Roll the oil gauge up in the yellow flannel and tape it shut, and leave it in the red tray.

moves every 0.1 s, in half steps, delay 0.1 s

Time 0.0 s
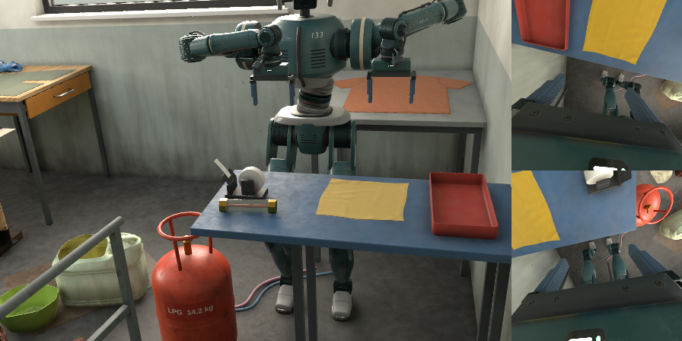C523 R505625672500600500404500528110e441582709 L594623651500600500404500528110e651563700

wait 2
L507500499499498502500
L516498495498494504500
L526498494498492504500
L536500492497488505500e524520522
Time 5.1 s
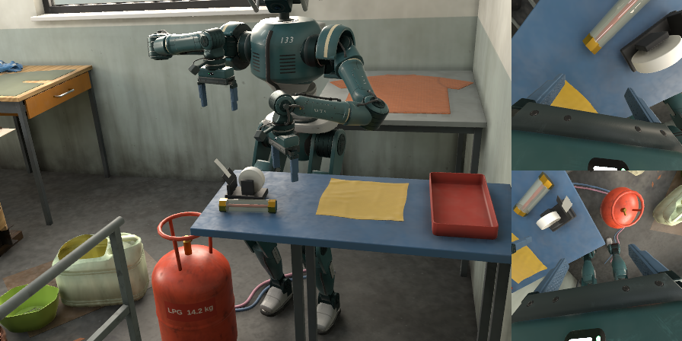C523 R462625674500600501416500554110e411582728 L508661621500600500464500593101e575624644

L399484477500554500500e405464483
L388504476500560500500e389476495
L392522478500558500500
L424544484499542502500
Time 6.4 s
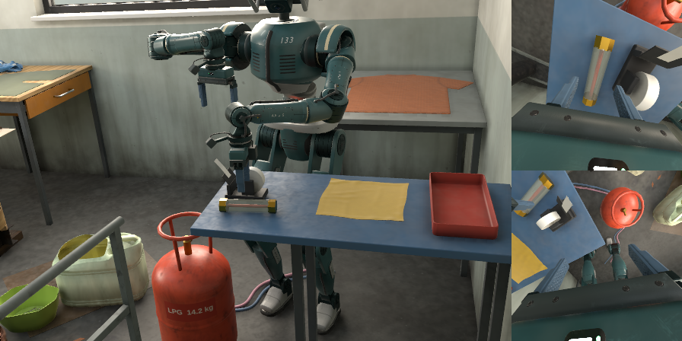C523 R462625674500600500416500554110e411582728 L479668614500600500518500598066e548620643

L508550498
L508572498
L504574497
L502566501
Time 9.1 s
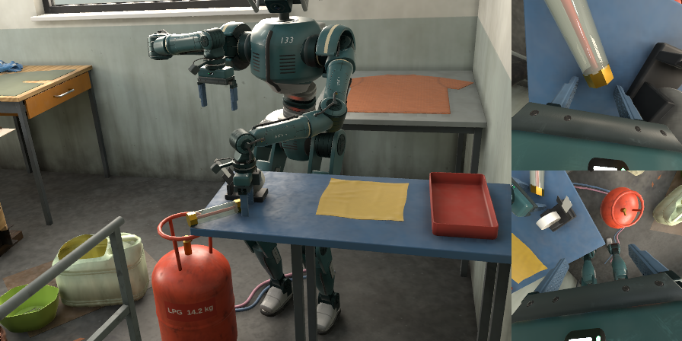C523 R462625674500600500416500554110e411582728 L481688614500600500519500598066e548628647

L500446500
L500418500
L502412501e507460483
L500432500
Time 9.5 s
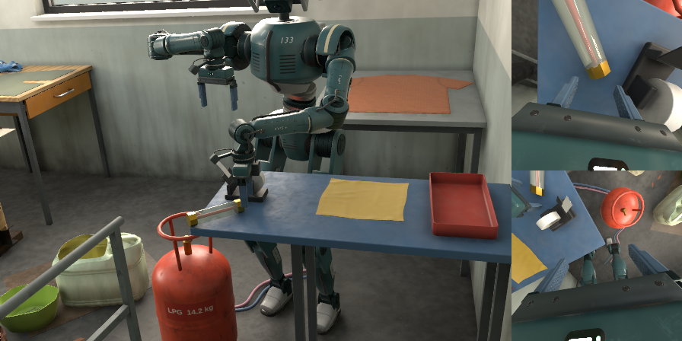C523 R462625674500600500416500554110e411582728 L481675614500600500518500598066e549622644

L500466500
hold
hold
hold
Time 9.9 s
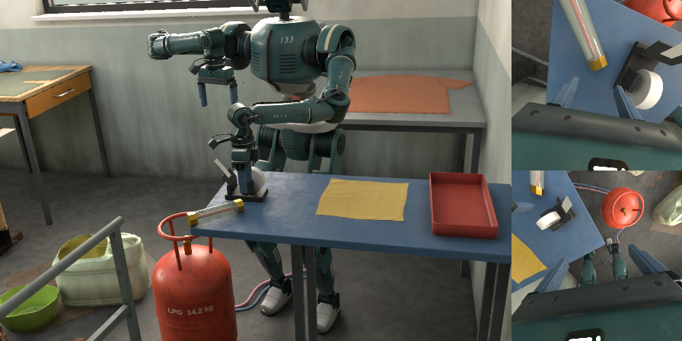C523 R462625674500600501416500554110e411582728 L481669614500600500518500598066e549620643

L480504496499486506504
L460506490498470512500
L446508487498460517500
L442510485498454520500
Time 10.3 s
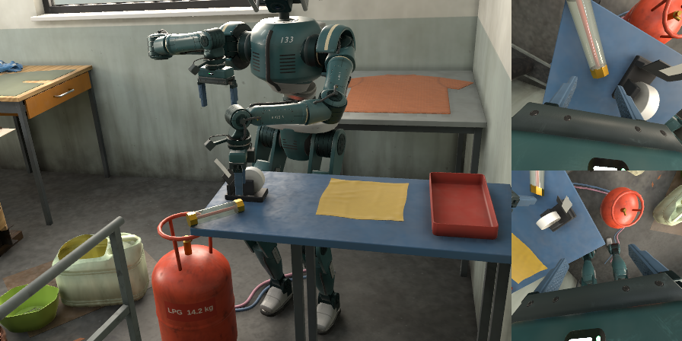C523 R462625674500600501416500554110e411582728 L474670612493600499500501600070e545621645

L441510484498452521500
L442508482496452520500
L445506484497458519500
L455506487498464517500
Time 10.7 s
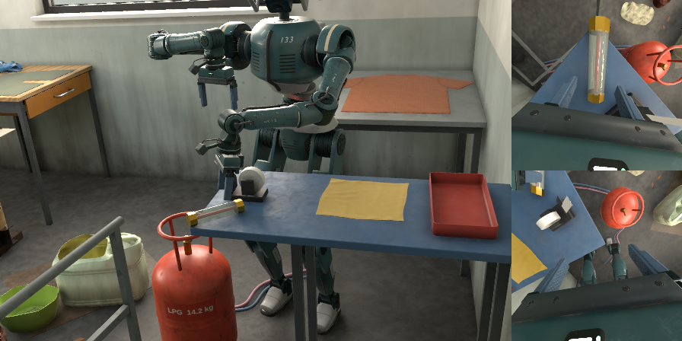C523 R462625674500600500416500554110e411582728 L463672609481598493470501595070e540622647

L473504492499478511500
hold
hold
hold
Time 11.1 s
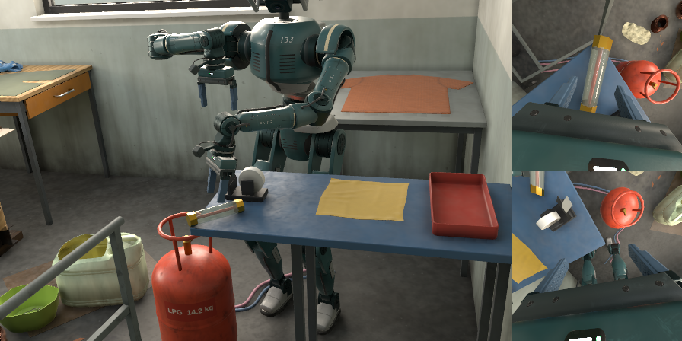C523 R462625674500600500416500554110e411582728 L458672607477597489457500590070e537623648

hold
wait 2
L501534498500500500496
L499568497
L499578497500498500500
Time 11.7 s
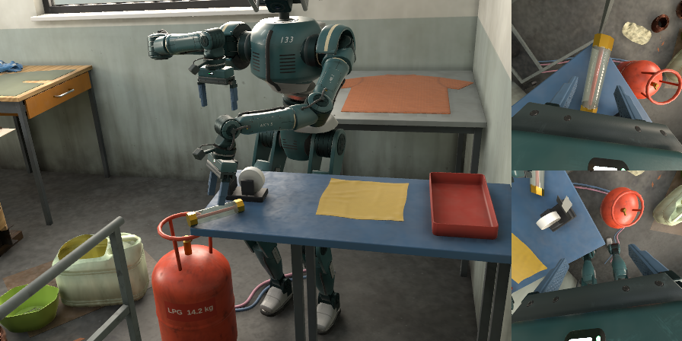C523 R462625674500600500416500554110e411582728 L458679607477597490458500591066e536625650

L499560497
L500534500
L500512500
hold
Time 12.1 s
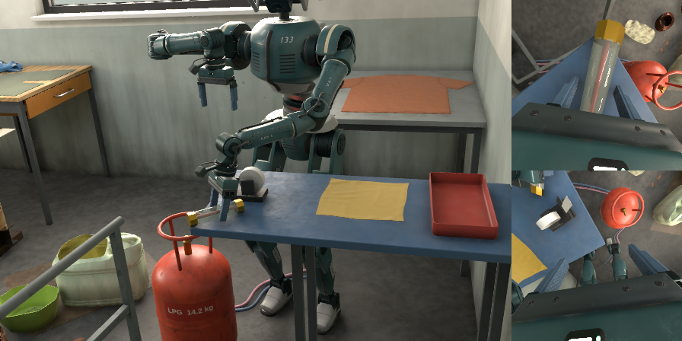C523 R462625674500600500416500554110e411582728 L458688607477597489457500590066e535628652

hold
hold
hold
L500500500500500500467
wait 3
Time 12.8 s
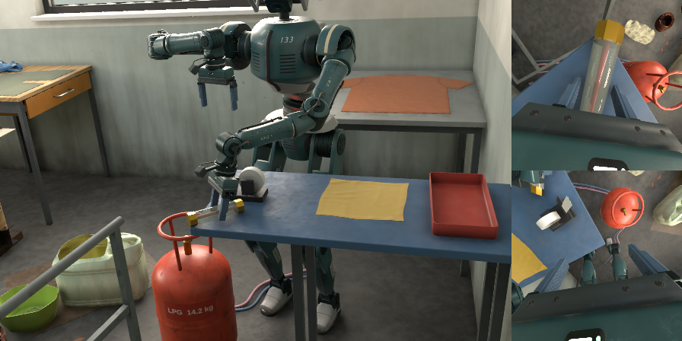C523 R462625674500600500416500554110e411582728 L458688607477597489457500590047e535628652

hold
hold
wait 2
L500476500500500500490
L500452500
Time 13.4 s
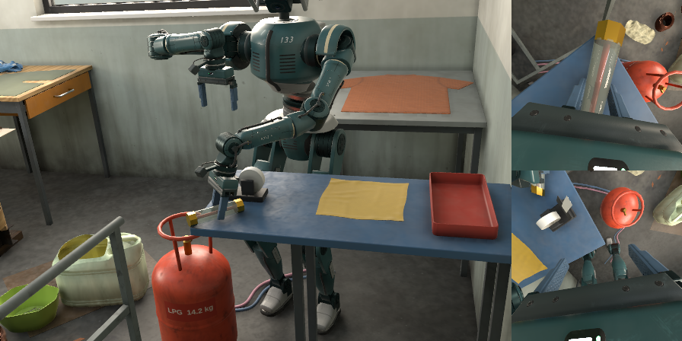C523 R462625674500600500416500554110e411582728 L458688607477597489457500590039e535628652

L500436500
L502442501e509476484
L500462500e507480488
hold
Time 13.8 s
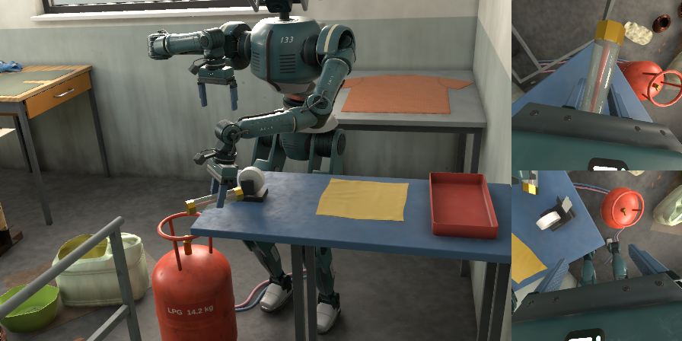C523 R462625674500600501416500554110e411582728 L458676607476597489457500590039e537623649

hold
hold
B499500502
B497496511
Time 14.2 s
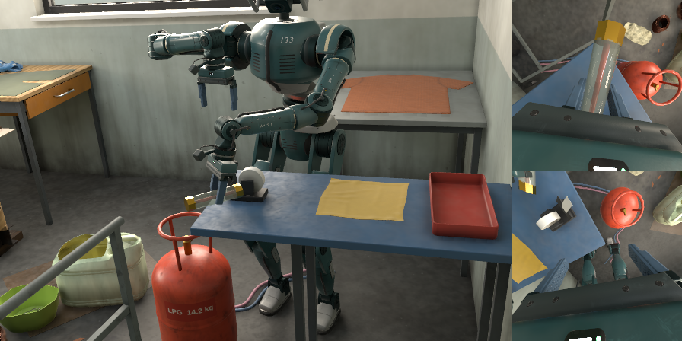C523 R462625674500600501416500554110e411582728 L458675607477597489457500590039e537623649

B494488528
B491479545
B489474557
B489473560
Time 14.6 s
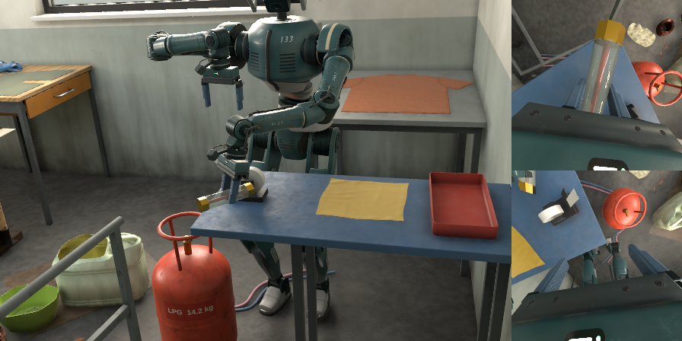C523 R467625674500600501410500544110e411582722 L472675607478597486447500585039e545623658

B490477554
B492483540
B496491520
hold
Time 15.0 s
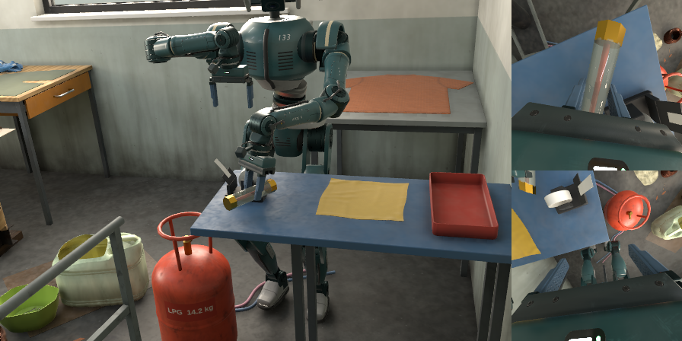C523 R473625675500600500405500532110e411582715 L486675609480597484437500577039e552623668

hold
hold
hold
hold
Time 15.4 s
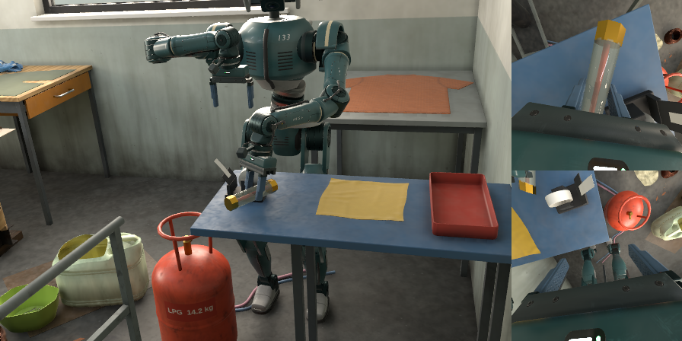C523 R473625675500600501405500533110e411582715 L485675608480597484437500578039e552623667

hold
hold
L536500506500494500500
L573500512500486500500
L607502517500480500500
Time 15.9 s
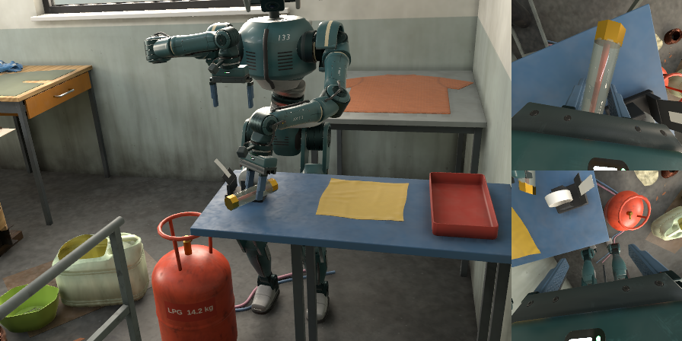C523 R473625675500600501406500533110e411582715 L490675609481597483435500576039e560626668

L621502520502478501500
L629502522502476501500
L631500523502476501500
L632500521500476500500
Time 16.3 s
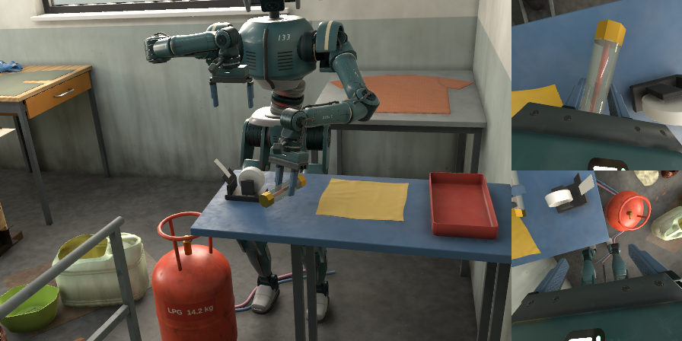C523 R473625675500600501405500533110e411582715 L512675613483596480425500566039e579629671

L632502521501474498500e610488541
L632502521503474499500
L632502521502476501500
L632502521500476500500
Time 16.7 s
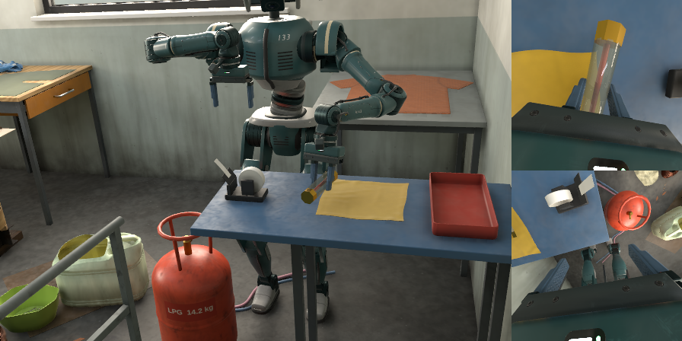C523 R473625675500600501405500533110e411582715 L539676617487597478414500551039e602628680

L627500521500476500500
L610500519500478500500
L587500515501484498500
L550500509501490498500
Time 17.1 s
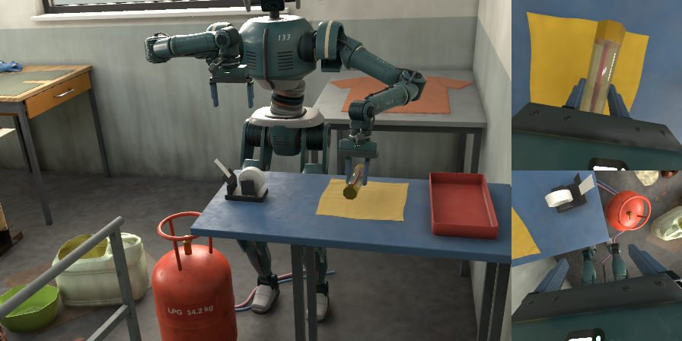C523 R473625675500600501405500533110e411582715 L568676622491596475406500534039e623619694

hold
hold
hold
L500498500
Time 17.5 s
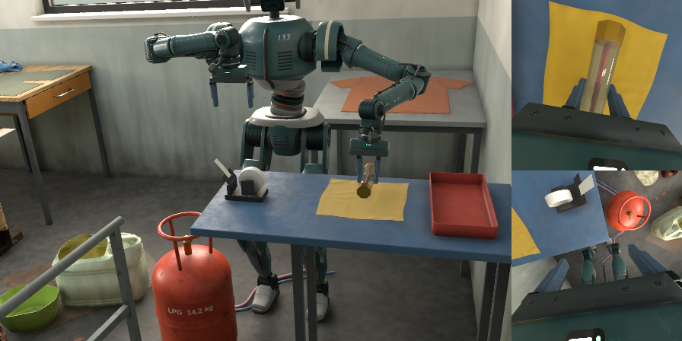C523 R473625675500600501406500533110e411582715 L572676623492597476405500531039e624618695

L500504500
L500526496
L498550495
L500554496
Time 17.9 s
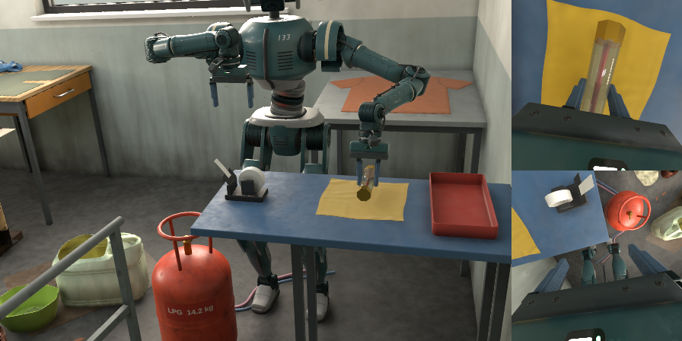C523 R473625675500600501405500533110e411582715 L572681622492597476405500531039e623620694

L501542498
L500520500
L499506502
hold
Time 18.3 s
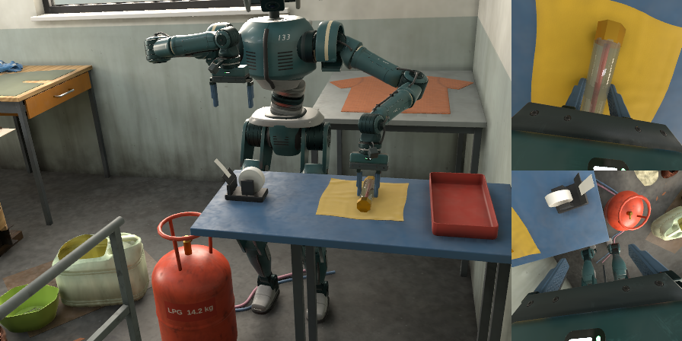C523 R473625675500600500405500533110e411582715 L572687622492597475405500531039e622623694

hold
L502502501502500501515
hold
hold
hold
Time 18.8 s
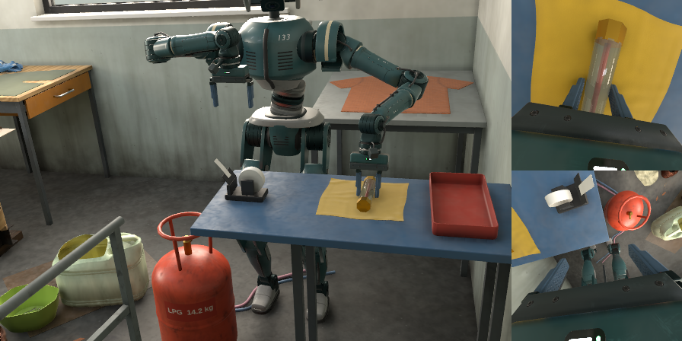C523 R473625675500600501405500533110e411582715 L572687622492597476405500531049e622622695

L498500499
hold
L500490500
L500470500
L516450504504500497500
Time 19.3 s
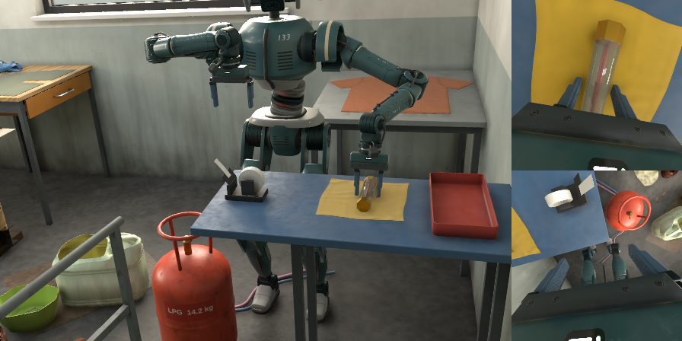C523 R473625675500600501405500533110e411582715 L572686622492597476405500531054e622622694

L542438511511500497500
L575450525522500494500
L609476534531500489500
L616502529531500489500
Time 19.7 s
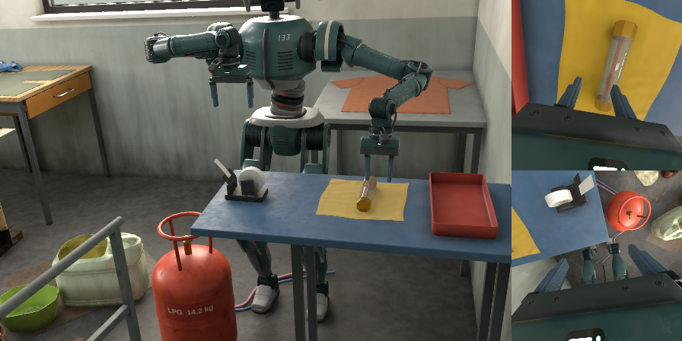C523 R473625675500600501405500533110e411582715 L583675626495599486405500531054e626616696

L602520514522500494500
L567522502512500495500
L530512498
hold
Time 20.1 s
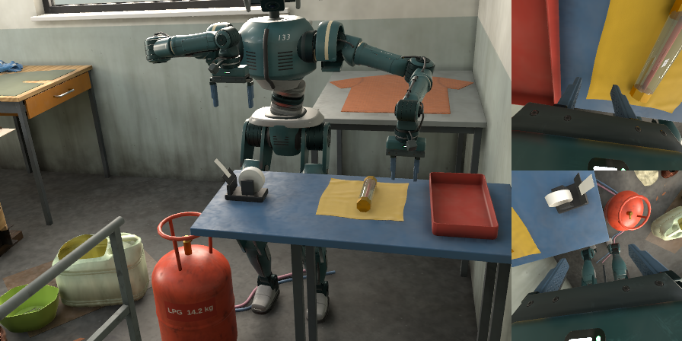C523 R473625675500600501405500533110e411582715 L602678629500600500405500531054e628613698

L500500500
hold
hold
L500524500500500500480
L500546500
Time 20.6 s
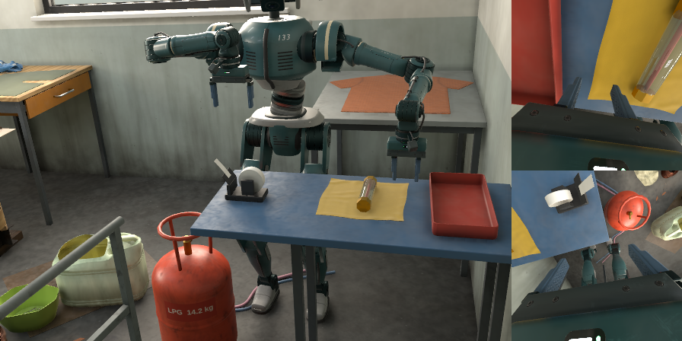C523 R473625675500600501405500533110e411582715 L602678629500600500405500531053e628613698

L499550502
L498538499
L500530500e496504495
L500524500
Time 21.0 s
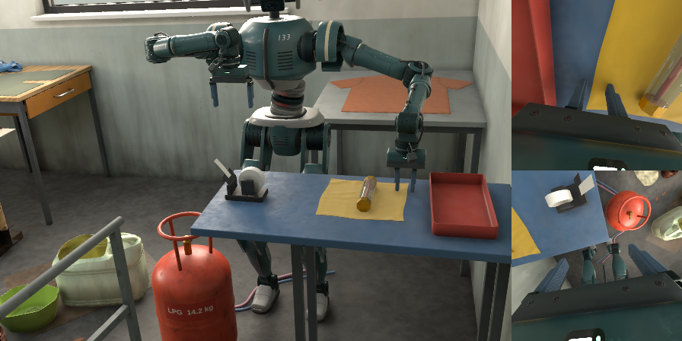C523 R473625675500600501405500533110e411582715 L602688629500600500405500531034e627616698

L500516500
hold
hold
L502512501500500500466
L502508501
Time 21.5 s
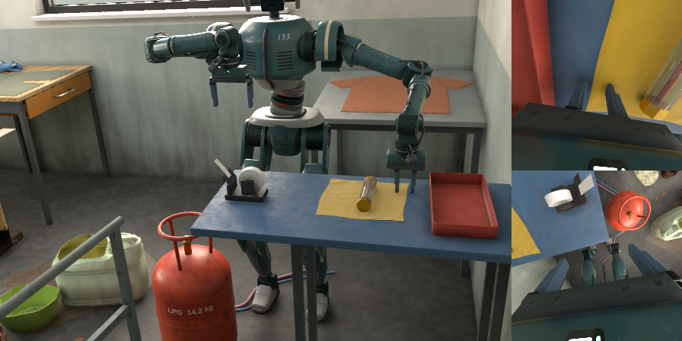C523 R473625675500600500405500533110e411582715 L602689629499600500405499531034e626616697

hold
hold
hold
L502508501
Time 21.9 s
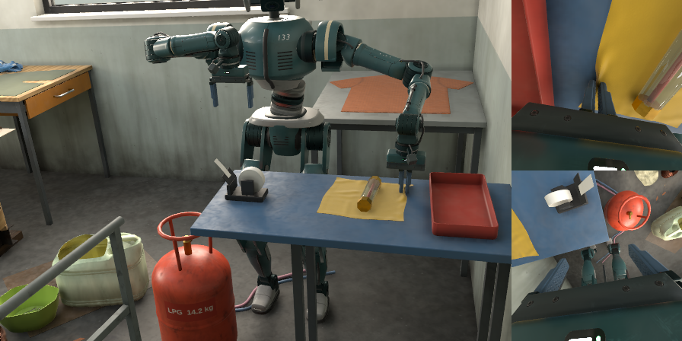C523 R473625675500600500405500533110e411582715 L602689629499600500405499532003e627616697

L502508501501500498500
hold
hold
L501490503498500495500
L498470504497500489500
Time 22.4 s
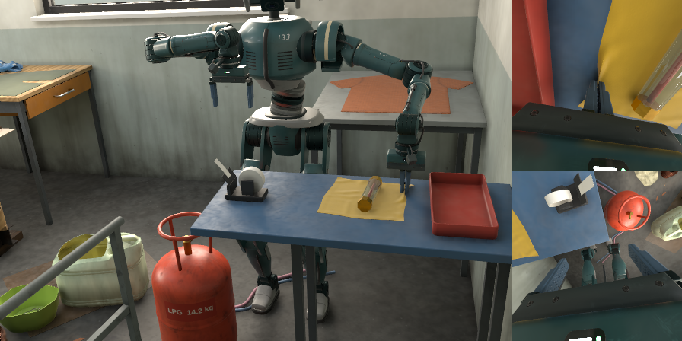C523 R473625675500600500405500533110e411582715 L602688629500600500405500532002e626616697

L489444503493500480500
L480430507491500475500
L469432511491500470500
L458442514491500470500
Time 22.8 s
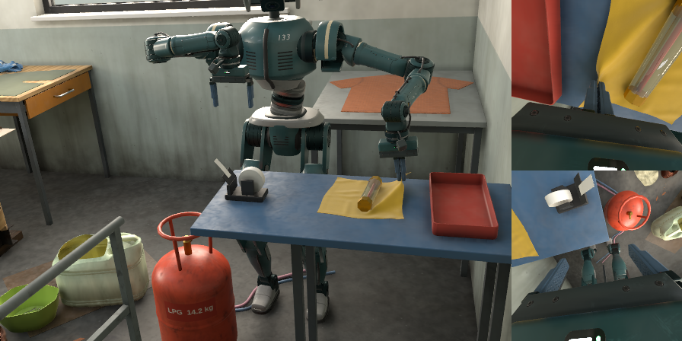C523 R473625675500600501405500533110e411582715 L598675630518598494407519531002e627612697

L449454518490500467500
L444464520490500467500
L438478521490500465500
L437490520488500464500
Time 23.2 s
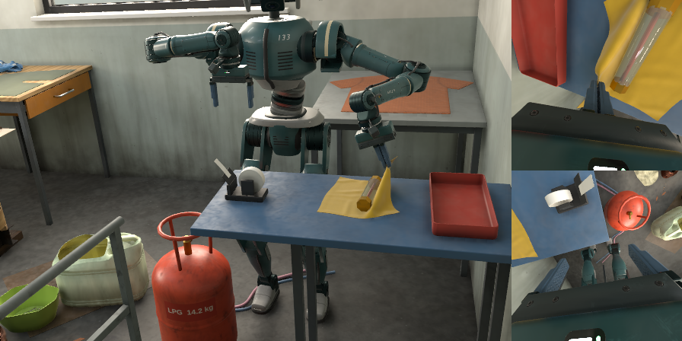C523 R473625675500600501405500533110e411582715 L586667634541590487414543529002e621617690

L445504518489500467500
L453514515490500472500e449510459
L460522515492500473500e453480452
L464534512491500475500e451478453
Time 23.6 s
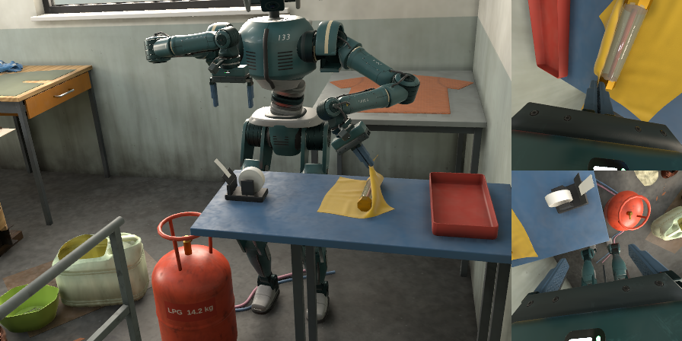C523 R473625675500600501405500533110e411582715 L576669637558579481425561525002e612622684

L469550511493500480500e449496463
L480550507497500489500e465508481
L495540502e483510493
L506530501
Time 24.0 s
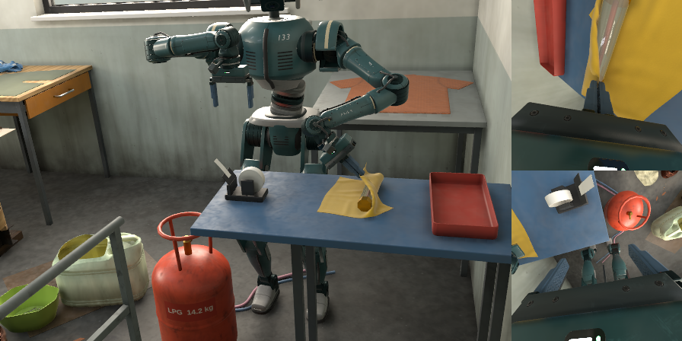C523 R473625675500600501405500533110e411582715 L571678639567571478433571522002e603620676

L510524499500500500500
L508514498
hold
hold
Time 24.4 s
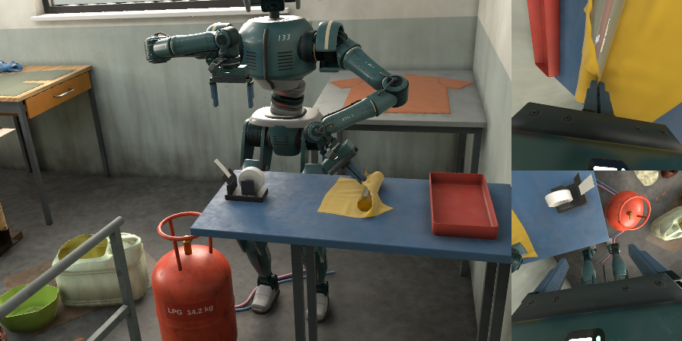C523 R473625675500600501405500533110e411582715 L572682639567571478433571522002e603621677

hold
hold
L500500500500500500510
hold
hold
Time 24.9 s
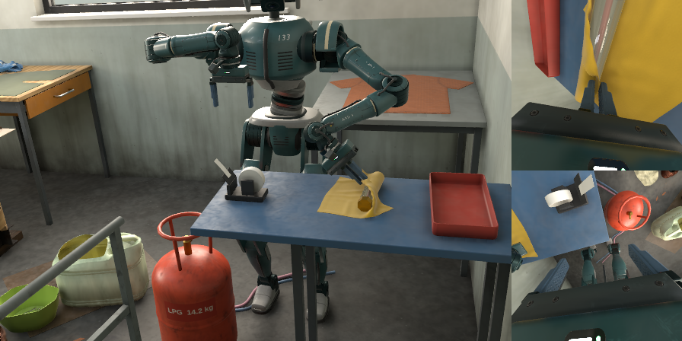C523 R473625675500600501405500533110e411582715 L572682639567571478433571522012e603621677

hold
L495496502
L484484505
L477468497502500508500e495478488
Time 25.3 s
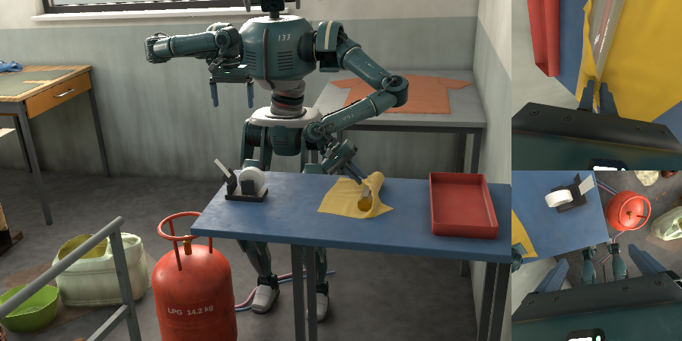C523 R473625675500600501405500533110e411582715 L571681639567571478433571522012e602621677

L479452475508500523500e511460492
L491448450513500539500e529452502
L506452421519500553500
L519466401521500562500
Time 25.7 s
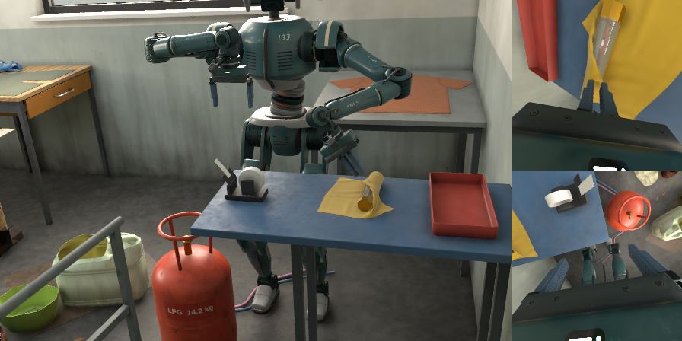C523 R473625675500600500405500533110e411582715 L569671629546587485417549528012e607612676

L530488391519500561500
L535506394516500554500
L534512404514500546500
L527512426510500535500
